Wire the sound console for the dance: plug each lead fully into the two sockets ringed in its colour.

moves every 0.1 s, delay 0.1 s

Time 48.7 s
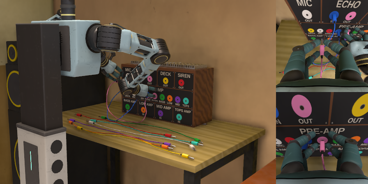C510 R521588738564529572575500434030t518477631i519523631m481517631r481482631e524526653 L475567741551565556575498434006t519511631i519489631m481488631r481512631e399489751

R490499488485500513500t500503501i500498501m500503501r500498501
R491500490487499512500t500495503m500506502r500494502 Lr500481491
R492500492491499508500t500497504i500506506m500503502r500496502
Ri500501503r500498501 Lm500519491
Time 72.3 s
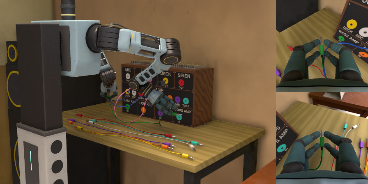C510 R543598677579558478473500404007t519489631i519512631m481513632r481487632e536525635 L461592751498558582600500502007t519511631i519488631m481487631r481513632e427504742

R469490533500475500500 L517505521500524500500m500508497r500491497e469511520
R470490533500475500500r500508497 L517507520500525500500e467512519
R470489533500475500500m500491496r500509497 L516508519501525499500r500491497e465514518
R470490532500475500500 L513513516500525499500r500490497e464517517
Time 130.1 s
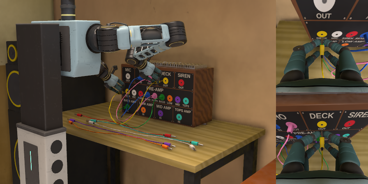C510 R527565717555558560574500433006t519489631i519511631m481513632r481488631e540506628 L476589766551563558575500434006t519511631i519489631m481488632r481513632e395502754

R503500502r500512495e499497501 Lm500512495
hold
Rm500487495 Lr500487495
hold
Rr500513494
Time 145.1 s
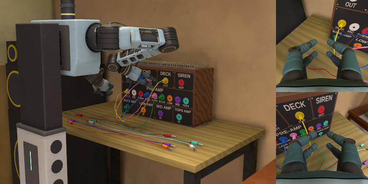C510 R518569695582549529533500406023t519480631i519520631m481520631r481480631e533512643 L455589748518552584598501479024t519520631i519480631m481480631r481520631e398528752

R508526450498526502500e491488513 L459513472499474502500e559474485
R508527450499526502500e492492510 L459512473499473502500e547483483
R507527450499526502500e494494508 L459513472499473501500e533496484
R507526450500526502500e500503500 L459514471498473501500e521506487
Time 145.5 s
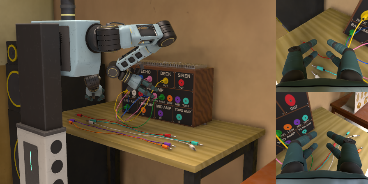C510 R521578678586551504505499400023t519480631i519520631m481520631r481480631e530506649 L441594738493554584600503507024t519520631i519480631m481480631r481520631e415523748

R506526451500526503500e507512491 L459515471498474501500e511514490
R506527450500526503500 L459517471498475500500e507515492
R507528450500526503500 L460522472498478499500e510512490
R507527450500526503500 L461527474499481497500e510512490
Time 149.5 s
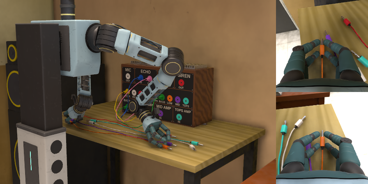C510 R531621621552557437423500437007t519488631i519512631m481515632r481487632e538534618 L412621718456557569584500554005t519510631i519489631m481487631r481514631e423539737

R498495502t500500501i500501500m500496499r500502499 L501496498t500502500i500499500m500502500r500497500
R495488506t500499500i500502500m500495499 L503488495r500496500
R492480510500498501500r500503500 L507480494500501500500
R489470519501493502500m500495499 L515469497499504500500m500503499
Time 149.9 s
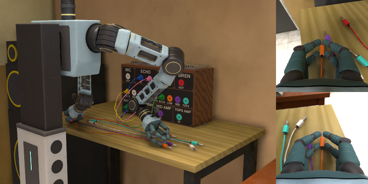C510 R530618622552557437423500436005t519489631i519511631m481514631r481486631e538533618 L413618717456557569584500554005t519511631i519490631m481486632r481514632e423539737

R487462528501488502500m500495499r500504499 L524460502499508499500m500504499r500497499
R486455536501483503500m500495499r500505499 L532452508498511499500r500496499e517453506
R485451542501480504500m500495499 L536449511498513499500m500505499e522439502
R486451544501478504500r500506498e500474525 L537454510499516500500m500505498r500495498e525440494
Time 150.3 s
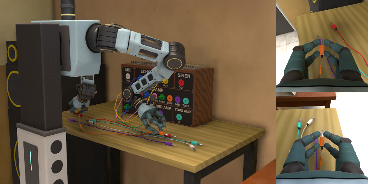C510 R526606632558560446433499426006t519489631i519511631m481513632r481486632e539528620 L421605718463559571589500546007t519512631i519489631m481486632r481513632e426530739

R487452545500478503500m500494498r500506498e497466534 L537462507500518500500e520450492
R489459545500477502500r500507498e492460542 L537474502500521500500m500505498
R493465546499476500500m500493498e490461540 L537484498500523499500m500506498r500495498
R496471546499476499500r500507497e489466533 L537491496501524499500r500494498
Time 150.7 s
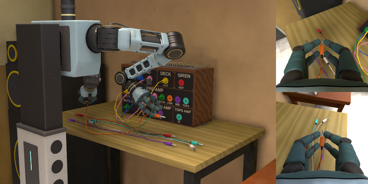C510 R522591648568563463455497411006t519489631i519511631m481513632r481487632e539518630 L435593721479560577597500526007t519512631i519489631m481487632r481513632e433512737

R498475546500476498500m500493497 L537493495501524498500
R500477545500476498500r500508497 L537493494501525498500m500507497
R500477545501475497500m500492497r500508497 L537494494500525498500r500493498
R500477545501475498500m500492497 L536494494500525498500r500493497
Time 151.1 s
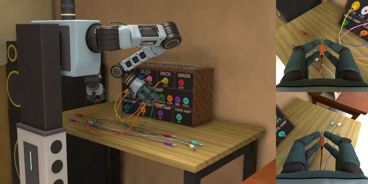C510 R522582664577562483481497402006t519489631i519511631m481513632r481487632e535508640 L448590719503560580600499498007t519512631i519489631m481487632r481513632e438507732

R499477545501475498500 L536494495500525499500m500507497
R499477545501475498500r500509496 L536493495500525499500m500508497r500492497e500486497
R500478545501475498500m500491496 L537494496500525498500
R501479544501475498500e498481496 L536496502500522498500r500492497
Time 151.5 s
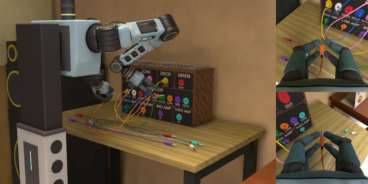C510 R522575680580560507510498401006t519489631i519511631m481513632r481487631e532500644 L462588718526560576595498469007t519512631i519489631m481487631r481513631e440501728

R504482543502475498500r500509496e502485490 L536499511500519498500m500509497
R511488539502475499500m500490496r500510496 L536504523501514499500r500491497
R519496536502475499500 L536508533501509500500
R525505532501475500500 L536510540501506500500e484506521
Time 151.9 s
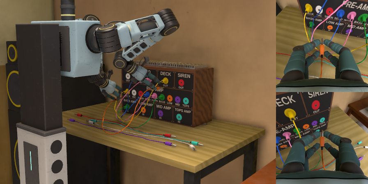C510 R524569694576558528535499406006t519489631i519511631m481513631r481487631e532494642 L473588721541559570587497451007t519512631i519489631m481487631r481513631e438497729

R527512530502475500500m500489496 L536512543501506500500m500510497e477518530
R523522527501475500500r500511496e515514475 L533515543501506500500m500510496r500490496e474528532
R519531523501476500500e514524479 L529520541501507500500e475533528
R512536519501480500500e510527489 L524527535501509500500m500510496e478537522
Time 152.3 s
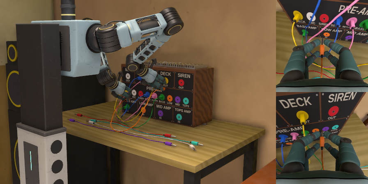C510 R532574707564558551563500422006t519489631i519511631m481513631r481487631e535493634 L487593736546558567583498444007t519512631i519489631m481487632r481513632e432501736

R506536515501486500500m500488495e506528497 L521534527501510500500e481542516
R501531511500492501500r500512496e502525504 L519537516501509500500m500511496r500489496e486546509
R498524508e500520506 L519536506501506500500e490548502
R498515505 L517531498e493545497
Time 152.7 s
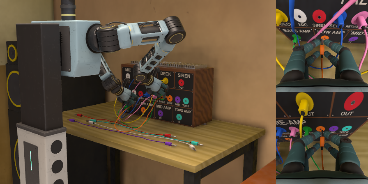C510 R535585713555558561574500433006t519489631i519511631m481513631r481488631e538502632 L496604744553557563577500436007t519512631i519489631m481488632r481513632e426514742

Rm500487495 L514526494500502500500e497538493
R499503500 L506516498m500511495r500488495e497523496
Rr500513495 L499507503e494510501
L495500506m500512495
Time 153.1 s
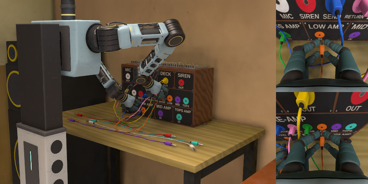C510 R535588714554558561575500434006t519489631i519511631m481513631r481488632e538505634 L500612743554557561575500434007t519512631i519489631m481488632r481513632e425527741

Rm500486494 L494499505r500487495
hold
hold
hold
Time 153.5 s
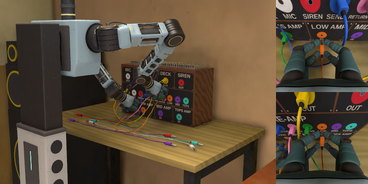C510 R534588714554558561575500434006t519489631i519511631m481513631r481488632e538505634 L499612745554557561575500434007t519512631i519489631m481488631r481513631e423527742

Rm500485494r500514494 Lm500513495
Lr500486495
Lr500486494
hold
Rm500484494 Lr500486494
L500499500m500514494
R501500501500499499500m500484493 L501499502
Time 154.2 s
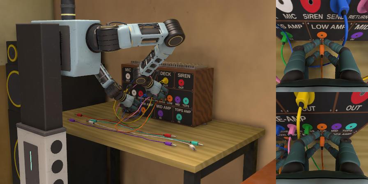C510 R534588714554558561575500434006t519489631i519511631m481512632r481488632e538505634 L499612745554557561575500434007t519512631i519489631m481487632r481512631e423527742

R503500504500498499500r500515493 L503499504500499500500
R505501507 L505499506r500485494
R507500509501498500500 L506500508m500515494
R507500509m500484492 L507499509501500499500
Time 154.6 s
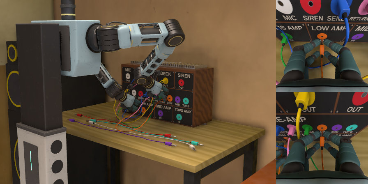C510 R536589715554558562576500435006t519489631i519511631m481512632r481488632e538505634 L500612746554557562575500434007t519512631i519489631m481487631r481512631e423527742

R508498509503499498500m500483492r500516493 L508499510503500497500
R507498510505500495500e502514498 L509498509506500495500m500515493r500485493
R507498509508500493500e502521497 L508499509507500493500e500514495
R506499507507500494500e501519497 L506499507506500494500m500516493e497515497
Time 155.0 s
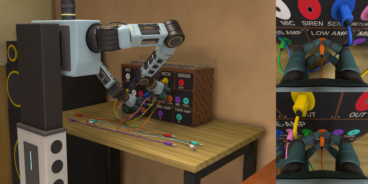C510 R538589718554555564577500436006t519489631i519511631m481512631r481488631e538507635 L503612749555554563575500434007t519512631i519489631m481488631r481512631e424528741

R505499505506500496500 L503500505504500496500e496514498
Rm500483492r500517492 L502499504503500497500t500499499r500484493
hold
R502500503501500499500 L502500503501500499500m500516493
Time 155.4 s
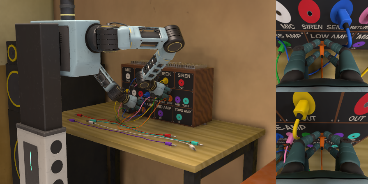C510 R539588719556548567577500436006t519489631i519511631m481512631r481488631e538511634 L504611751558548566575500434007t519511631i519489631m481488631r481512631e423532740

Rr500517492
Rt500499501 L501500503
Rt500502500i500498500m500486494r500513494 Lt500499501i500503500m500513495r500488495
R502499502t500505500i500495500m500496498r500504498 Lt500497501i500505500m500504499r500496499
R501499501500501499500t500501500i500500501m500500499r500500499 L501500502t500501501i500499500m500499500r500501500
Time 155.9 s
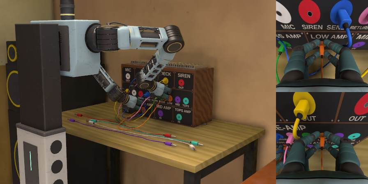C510 R540588720557547568577500436006t519489631i519511631m481512631r481488631e538512634 L504611751558547566575500434005t519510631i519489631m481488631r481512631e423533740

R500499500t500490500i500508500m500505500r500495500 L500501501t500510500i500492500m500495499r500505499
R498500498501502499500t500487500m500505500r500495500 L498501498501500499500t500512500i500491500m500495499r500505499
R497500496503502498500t500489499m500505500r500495500 L496501496502500498500t500511499m500495499r500505499
R496500496504502497500t500493499m500502500r500498500 L496500495504500496500m500498500r500502500
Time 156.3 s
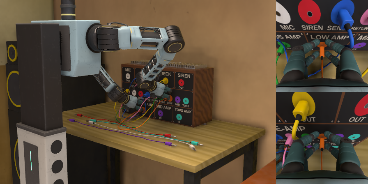C510 R540588720558547567576500435015t519483631i519515631m481516631r481484631e538512634 L505612751558547566575500434015t519517631i519485631m481484631r481516631e423533740

R496500496505501495500t500497499 L496500496505500495500
R496501496506500495500t500499500e499514499 L496501496506500495500t500501500e499513495
R495501495506500494500t500501500e500517496 L495501496507500495500t500499500e496516495
R493501493506500494500t500499501i500498500m500498500r500502500e500519494 L494501494507500495500t500501500i500503500m500501500r500498500e494517495
